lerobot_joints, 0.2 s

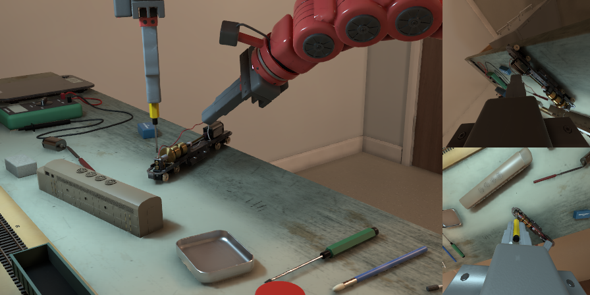R joints 49 29 -31 -2 -3 -26 41, 654 -189 976, 0 0 -100, -45 -89 0, 10. L joints -41 6 9 20 51 -19 -172, 527 -247 909, 23 -75 -62, 45 65 -61, 0. Torso joints 828. Camera 991 447 1140, -54 -78 -32, -82 58 -3
{"right_j1.pos": 49.2, "right_j2.pos": 28.8, "right_j3.pos": -31.4, "right_j4.pos": -2.2, "right_j5.pos": -3.1, "right_j6.pos": -26.5, "right_j7.pos": 41.2, "right_grip.pos": 12, "left_j1.pos": -41.0, "left_j2.pos": 6.4, "left_j3.pos": 9.4, "left_j4.pos": 19.6, "left_j5.pos": 50.8, "left_j6.pos": -19.1, "left_j7.pos": -171.7, "left_grip.pos": 0, "t1.pos": 828.4}

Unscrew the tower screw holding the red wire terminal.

{"right_j1.pos": 48.7, "right_j2.pos": 28.7, "right_j3.pos": -31.0, "right_j4.pos": -2.3, "right_j5.pos": -3.4, "right_j6.pos": -26.3, "right_j7.pos": 41.0, "right_grip.pos": 1, "left_j1.pos": -41.1, "left_j2.pos": 6.4, "left_j3.pos": 9.4, "left_j4.pos": 19.4, "left_j5.pos": 50.6, "left_j6.pos": -19.0, "left_j7.pos": -171.8, "left_grip.pos": 0, "t1.pos": 828.2}
